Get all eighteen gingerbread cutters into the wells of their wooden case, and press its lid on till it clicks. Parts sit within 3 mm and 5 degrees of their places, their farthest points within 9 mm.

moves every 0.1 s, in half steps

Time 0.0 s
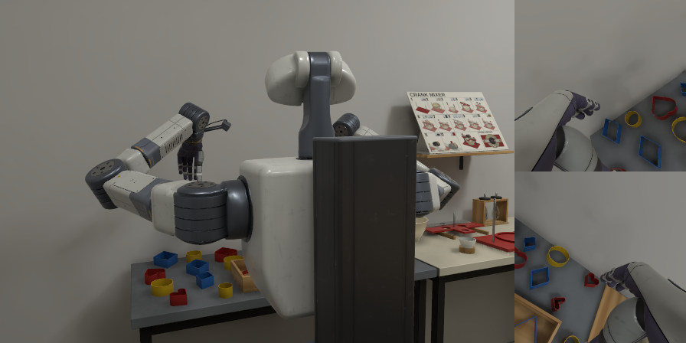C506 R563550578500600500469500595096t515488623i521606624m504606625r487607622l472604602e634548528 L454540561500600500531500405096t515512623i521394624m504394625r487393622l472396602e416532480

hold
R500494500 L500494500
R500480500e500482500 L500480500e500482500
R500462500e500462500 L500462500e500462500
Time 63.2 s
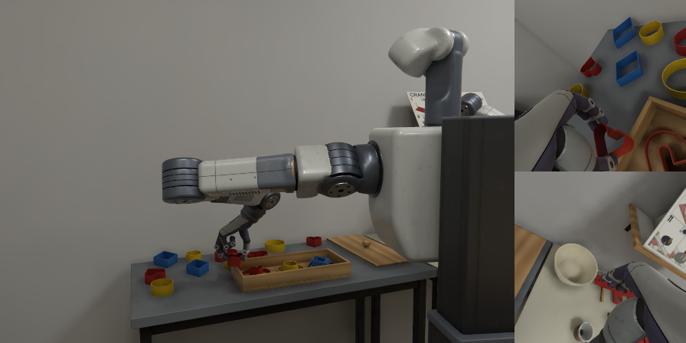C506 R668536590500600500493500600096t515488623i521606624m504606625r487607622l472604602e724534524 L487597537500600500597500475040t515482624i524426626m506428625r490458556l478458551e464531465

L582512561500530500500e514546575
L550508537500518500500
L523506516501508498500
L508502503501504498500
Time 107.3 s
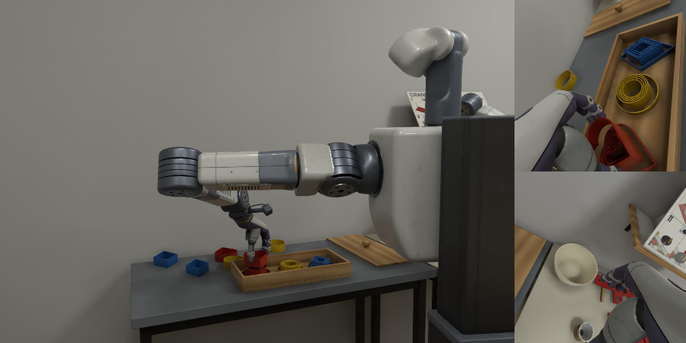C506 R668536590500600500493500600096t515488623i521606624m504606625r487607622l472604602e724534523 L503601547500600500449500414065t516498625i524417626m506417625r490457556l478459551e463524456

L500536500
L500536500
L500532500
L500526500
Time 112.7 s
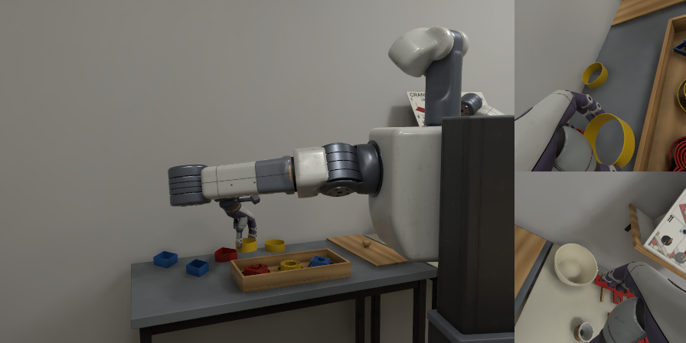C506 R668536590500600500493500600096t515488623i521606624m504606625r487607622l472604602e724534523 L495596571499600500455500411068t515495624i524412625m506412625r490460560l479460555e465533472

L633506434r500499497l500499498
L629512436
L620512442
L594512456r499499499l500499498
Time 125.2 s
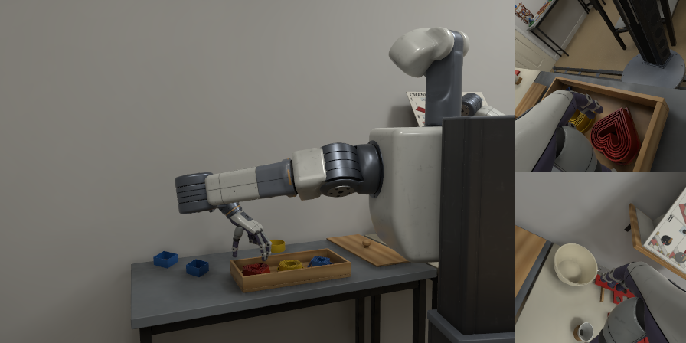C506 R668536590500600500493500600096t515488623i521606624m504606625r487607622l472604602e724534523 L495600548500600500405500530086t515504625i524403626m506403625r490460565l478460558e467539480

L406494542500426500500
L395504547500416500500l501500501e495490487
L392510547500416500500e497490491
L392514547502416501500
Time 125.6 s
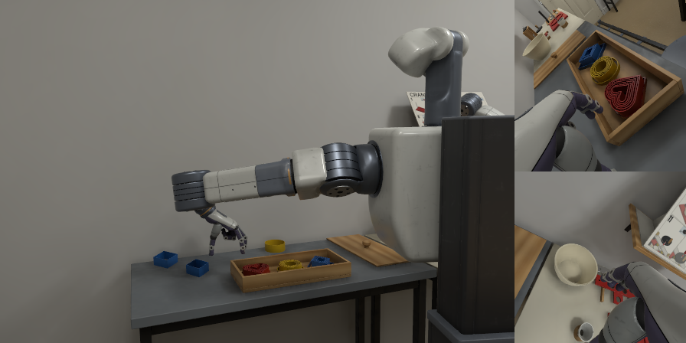C506 R668536590500600500493500600096t515488623i521606624m504606625r487607622l472604602e724534523 L475600557500600499403500476087t515504625i524403626m506403625r490460566l479460559e466537478

L395518547502416501500l500501501
L400522543502420501500
L412524539500430500500
L440520527502452501500
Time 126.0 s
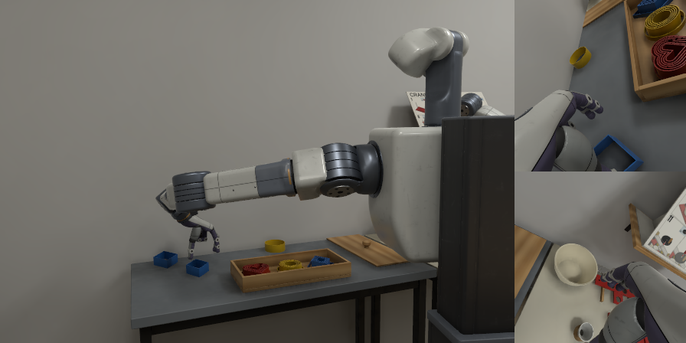C506 R668536590500600500493500600096t515488623i521606624m504606625r487607622l472604602e724534523 L455603565501600500429500429087t515504625i524403626m506403625r490460566l479461560e466538479

L467514516501472503500
L487508508501488503500
L496502502
hold
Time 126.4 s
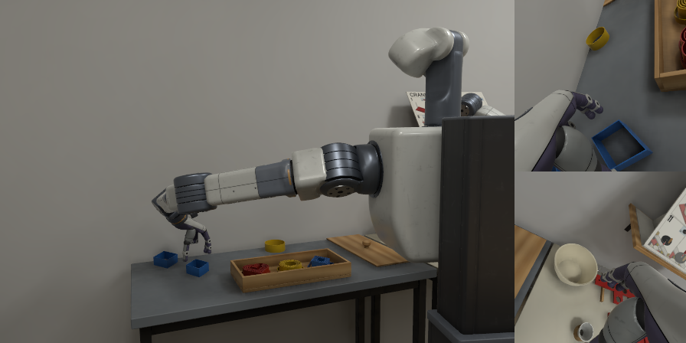C506 R668536590500600500493500600096t515488623i521606624m504606625r487607622l472604602e724534523 L450605568500600500439500421087t515504625i524403626m506403625r490460566l479461560e467539479

hold
hold
L502510501t500495500i500504500m500505500
L502522501
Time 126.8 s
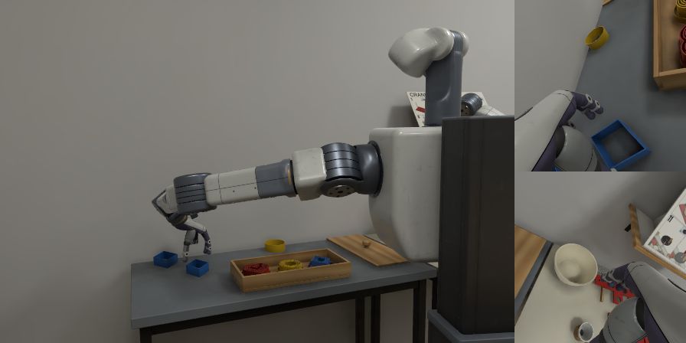C506 R668536590500600500493500600096t515488623i521606624m504606625r487607622l472604602e724534524 L450606568500600500439500421081t516502625i524405626m506405625r490460566l479461560e467539479

L503530502i500504500m500505500
L502530501t499496500i500504500m500505500
L500528500t499496500i500504500m500505500
L500524500t500496500i500504500m500505500
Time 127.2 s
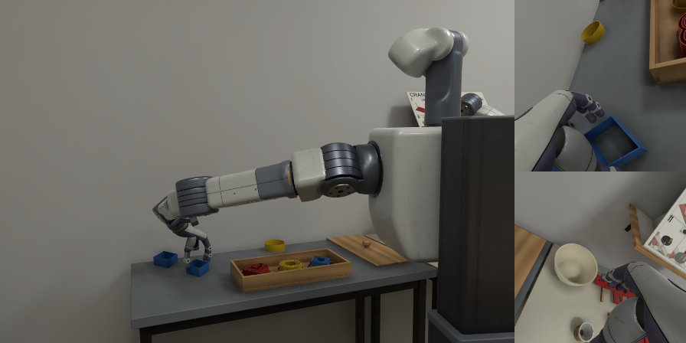C506 R668536590500600500493500600096t515488623i521606624m504606625r487607622l472604602e724534524 L451612568500600500439500421071t515497625i524410626m506411625r490460566l479461560e468541481

L500518500t500496500i500504500m501505500
L500512500t500496500i500504500m501505500
L498506499t500496500i500504500m500505500
L500504500t500496500i500504500m500505500
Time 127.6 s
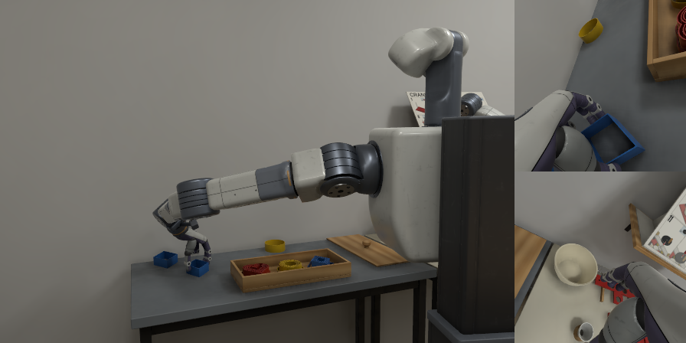C506 R668536590500600500493500600096t515488623i521606624m504606625r487607622l472604602e724534524 L451614568500600500439500421061t515492625i524415626m506417625r490460566l479461560e468543482

Lt500496500i500504500m500505500
Lt500501500i500504500m500499500
Li500505500m500499500
Li500501500
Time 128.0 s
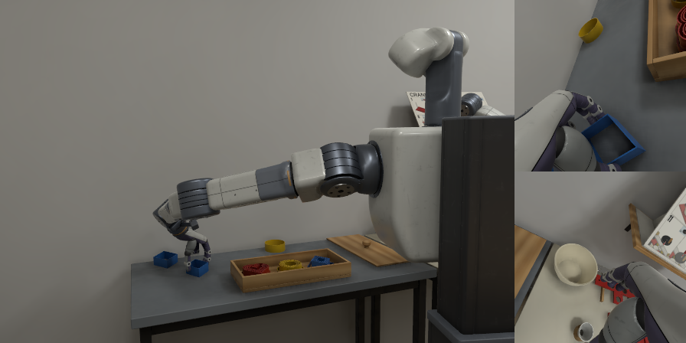C506 R668536590500600500493500600096t515488623i521606624m504606625r487607622l472604602e724534523 L451614568500600500439500421060t515494624i524419626m506417625r490460566l479461560e468543482

Lt500494500m500503500r500500499l500500499
L500492500t501489500i500502500m500505499r500500497l501500497
L500480500m500505499
L500458500i499505499m500506499r500500497l501499497
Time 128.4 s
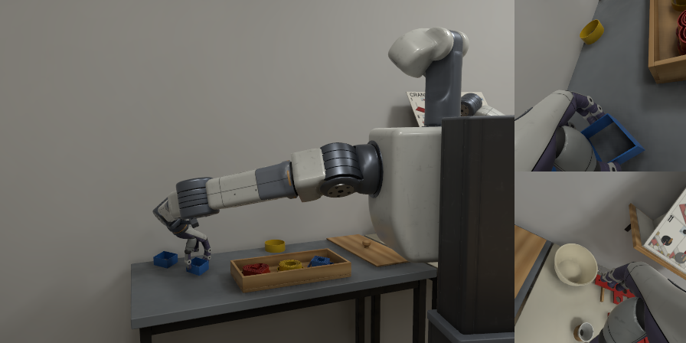C506 R668536590500600500493500600096t515488623i521606624m504606625r487607622l472604602e724534523 L451612568500600500439500421058t515491625i524418626m507418625r490460563l479461557e468542481

L503438499r500500497l501499497
L520428499r500500497
L548430497i500504500r500500497l500500498
L583446496e487460459
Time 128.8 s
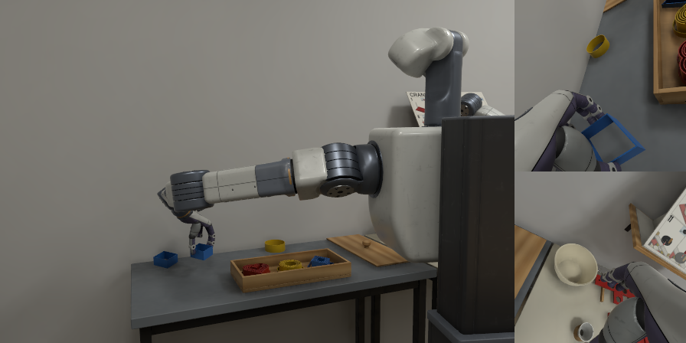C506 R668536590500600500493500600096t515488623i521606624m504606625r487607622l472604602e724534523 L457599567499600500439500421057t515491625i524419625m507419625r490460560l479460554e466537476

L611468494t500491499r500499497l500500498
L631488493
L637498492499498497500
L637500495r499499499l500499499
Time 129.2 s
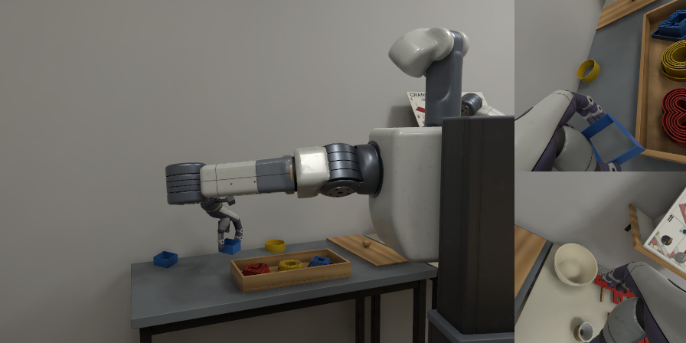C506 R668536590500600500493500600096t515488623i521606624m504606625r487607622l472604602e724534524 L482596566499600500440500420057t515492624i524419625m507419625r490459558l479460552e464532469

L638500493
L638500493
L637500492r500499499l500499499
L638502493498498499500
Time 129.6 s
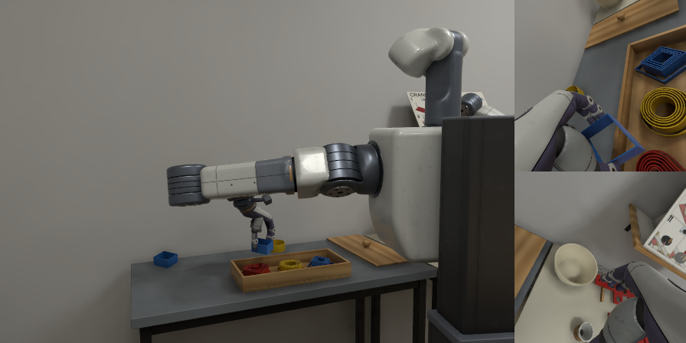C506 R668536590500600500493500600096t515488623i521606624m504606625r487607622l472604602e724534524 L510596565499600500440500420057t515492624i524419625m507419625r490458557l478459551e464533471

L637504495
L638506493e515526556
L635508494501498498500e522530566
L631510493
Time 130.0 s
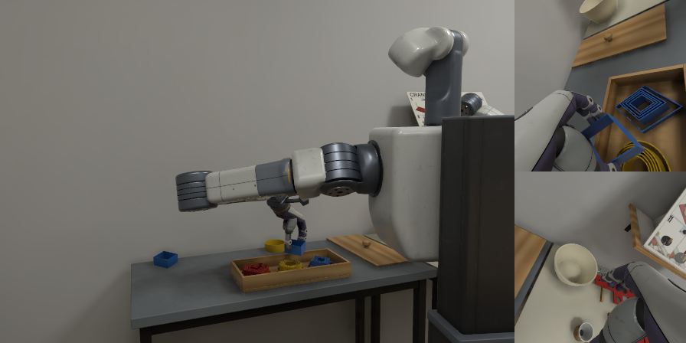C506 R668536590500600500493500600096t515488623i521606624m504606625r487607622l472604602e724534523 L537597564500600500441500419057t515492624i524419625m507419625r490458556l478458551e467538482

L624514493
L595512495
L560508498
L527504499
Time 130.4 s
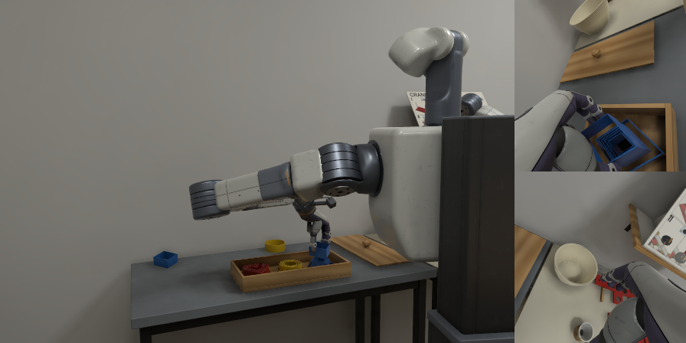C506 R668536590500600500493500600096t515488623i521606624m504606625r487607622l472604602e724534523 L555599563500600500441500419057t515491624i524419625m507419625r490458556l478458551e473546494

L508502498
hold
L500500500
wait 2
L499508502
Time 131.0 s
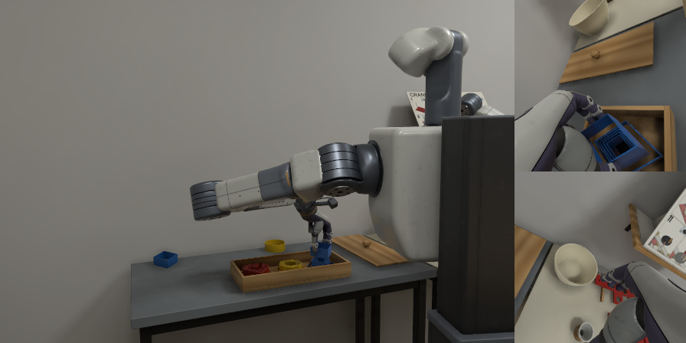C506 R668536590500600500493500600096t515488623i521606624m504606625r487607622l472604602e724534523 L555599563500600500441500419057t515492624i524419625m507419625r490458556l478458551e474546494

L499520502500498500500
L499532502
L500536500
L500536500
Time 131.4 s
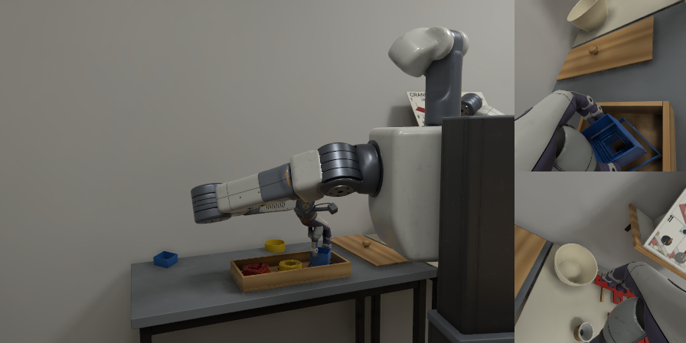C506 R668536590500600500493500600096t515488623i521606624m504606625r487607622l472604602e724534523 L555605563500600500442500419057t515491624i524419625m507419625r490458556l478458551e474549494

L500534500t499491500r500499499
L500528500
L498520499
L498514499
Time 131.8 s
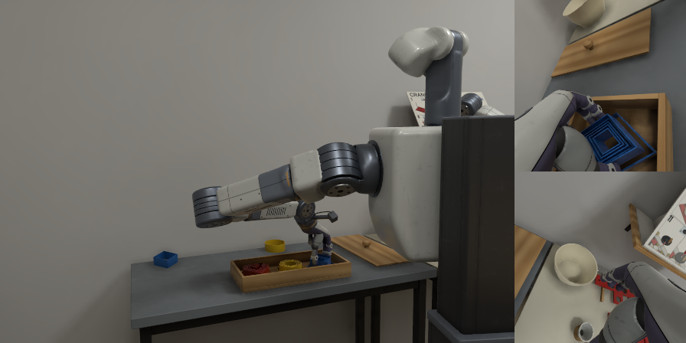C506 R668536590500600500493500600096t515488623i521606624m504606625r487607622l472604602e724534523 L555610563500600500442500419057t514492624i524419625m507419625r490457556l478458551e475551494

L500508500
hold
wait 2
L500500500t500495500i500502500m500502500
L500502500t500499500i500501500m500501500
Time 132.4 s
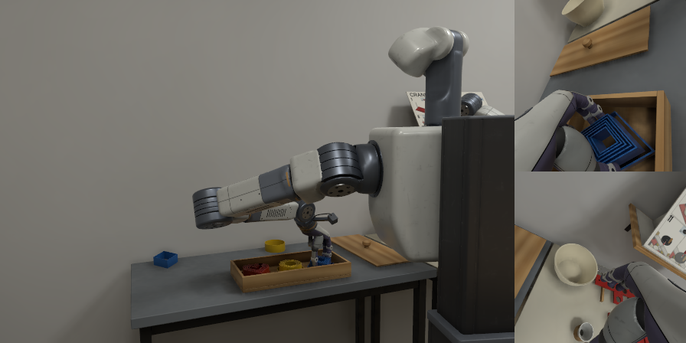C506 R668536590500600500493500600096t515488623i521606624m504606625r487607622l472604602e724534523 L555611563500600500442500419058t514492624i524419625m507419625r490457556l478458551e475551494

Lt500502500i500498500m500498500
L500500500t500504500i500496500m500496500
L500498500499500502500t500510500i500487500m500487500r500501502l500501501
L500494500t500513500i500484500m500484500r500503503l501503503
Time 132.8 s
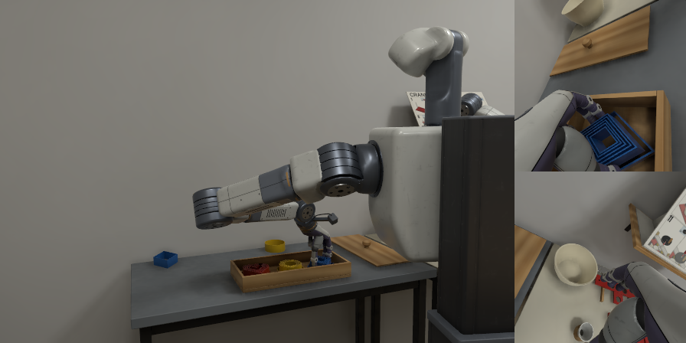C506 R668536590500600500493500600096t515488623i521606624m504606625r487607622l472604602e724534523 L555611563500600500442500419068t514497624i524413626m507413626r490457556l478459551e475551494

L500486500502500501500t501509500r500502506l501502505
L500474500503500502500t501503500r500501504
L499458502504500505500i500499500l500500502
L497448508503502507500r500500502l500500502e495472511
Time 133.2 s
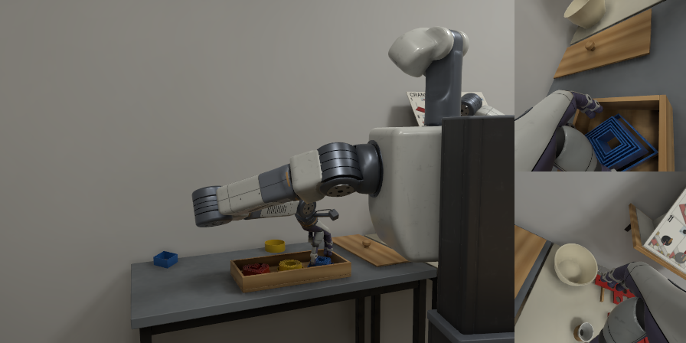C506 R668536590500600500493500600096t515488623i521606624m504606625r487607622l472604602e724534523 L555607563498600501442500419089t515505624i524401625m507401625r490460561l479461556e475550494

L486450527505506506500e498472513
L470464550505508506500r500500502
L454480577505512506500r500500502l500500502
L442492598504516508500r500500502
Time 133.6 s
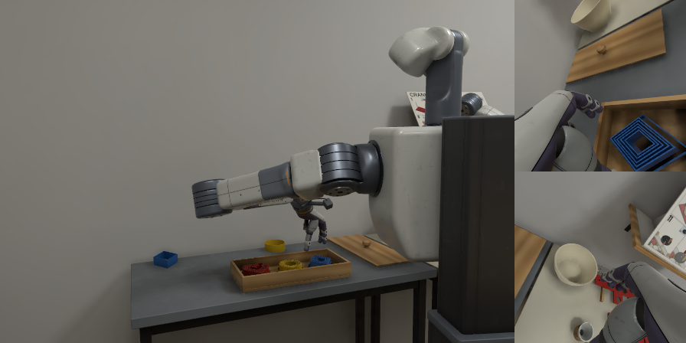C506 R668536590500600500493500600096t515488623i521606624m504606625r487607622l472604602e724534523 L549599572494600505437500422089t515505624i524401626m507401625r490460564l478461558e475545497

L438500608505518506500r500500502
L439502609507518507500r500500502l501500501
L437504609508520506500
L438506608507520507500
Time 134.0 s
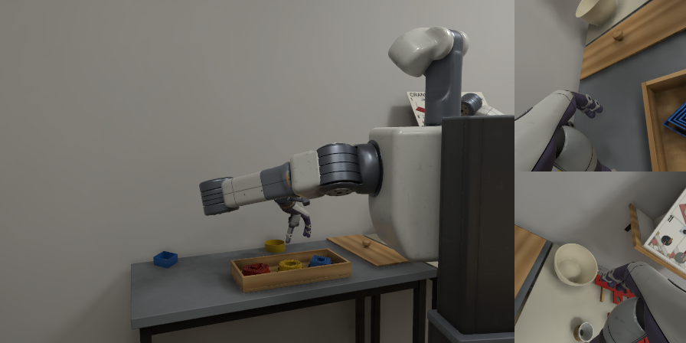C506 R668536590500600500493500600096t515488623i521606624m504606625r487607622l472604602e724534523 L537599594490599510428500431089t515505624i524401626m507401625r490460566l479461559e479545505

L435512608507518507500
L435516608508518506500
L437522602507518505500
L445522591505516503500
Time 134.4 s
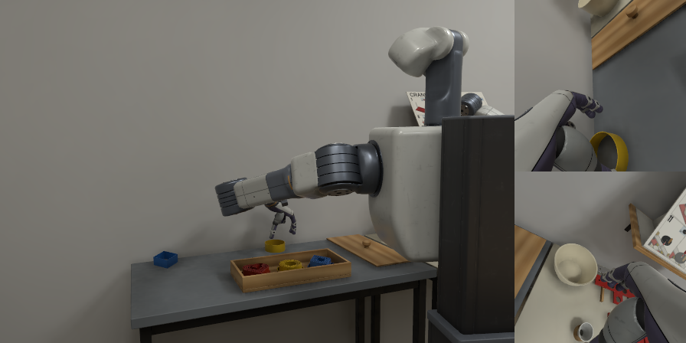C506 R668536590500600500493500600096t515488623i521606624m504606625r487607622l472604602e724534523 L524602616489598515419500441089t515505624i524401626m507401625r490460566l479461559e490548517

L461516563505510503500
L478510536503506502500
hold
L496502502
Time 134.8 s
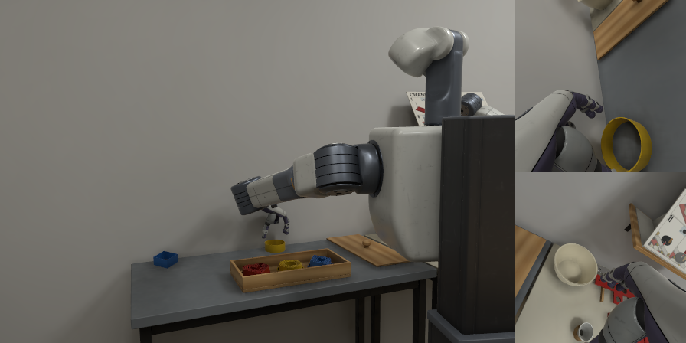C506 R668536590500600500493500600096t515488623i521606624m504606625r487607622l472604602e724534523 L519604625489598517416501445089t515505624i524401626m507401625r490460566l479461559e499549525

hold
hold
hold
Lt500505499i500495499m500495500
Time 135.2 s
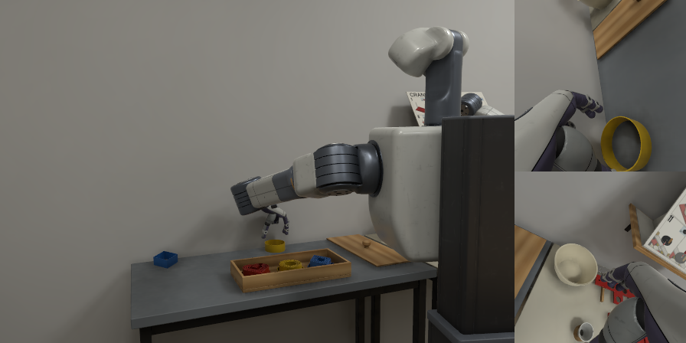C506 R668536590500600500493500600096t515488623i521606624m504606625r487607622l472604602e724534523 L519604625489598517416500445089t515505624i524401626m507401625r490460566l479461559e499549525

L500500500
hold
Li500499500
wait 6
L499514502t500492501i500507501m500504500
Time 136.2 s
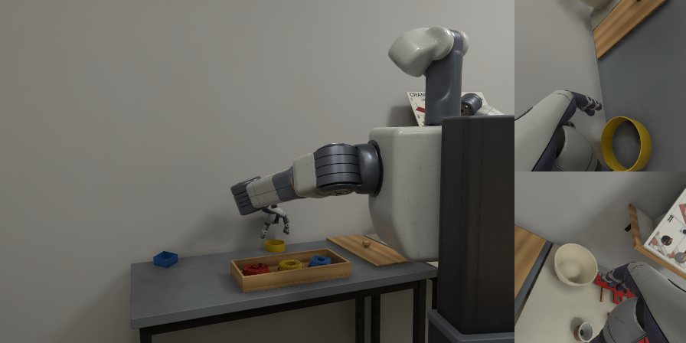C506 R668536590500600500493500600096t515488623i521606624m504606625r487607622l472604602e724534523 L519604625489598518416500445096t515510624i524397625m507396625r490460566l479461559e499549525

L499528502
L502540501t500493501i500506500m500505500
L502540501t500495500i500504500m500505500e509510504
L500534500t500496500i500504500m500505500
